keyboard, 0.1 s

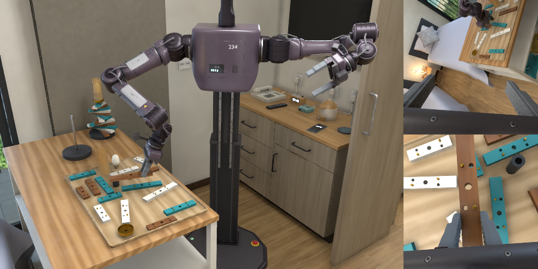R -251 832 1461, -40 91 -12, -28 0 96, 29. L 396 414 1361, -86 50 -10, 39 77 51, 110. Base. Camera 951, 0 41 91, 100 0 0

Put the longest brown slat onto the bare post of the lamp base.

R> a20 r9 w11 e4 x29
